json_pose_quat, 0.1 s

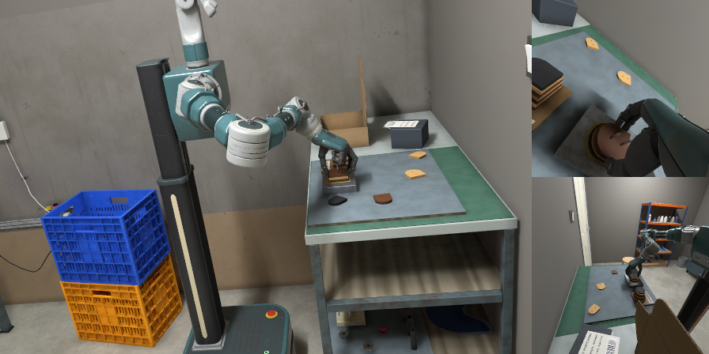R 445 -127 916, 1 1 -100, 100 0 1, 49, tips 14 14 124, 23 79 125, 6 79 125, -10 42 58, -22 42 52. Camera 442 -1578 1458, -14 93 -35, 98 9 -15
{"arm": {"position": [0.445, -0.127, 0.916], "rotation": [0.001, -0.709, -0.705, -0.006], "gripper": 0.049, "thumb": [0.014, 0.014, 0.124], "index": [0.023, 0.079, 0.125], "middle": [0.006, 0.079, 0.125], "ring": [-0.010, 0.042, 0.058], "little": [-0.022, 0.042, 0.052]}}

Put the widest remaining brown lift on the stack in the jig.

{"arm": {"position": [0.445, -0.127, 0.914], "gripper": 0.048, "thumb": [0.015, 0.014, 0.125], "index": [0.023, 0.079, 0.126], "ring": [-0.011, 0.042, 0.058], "little": [-0.021, 0.042, 0.052]}}
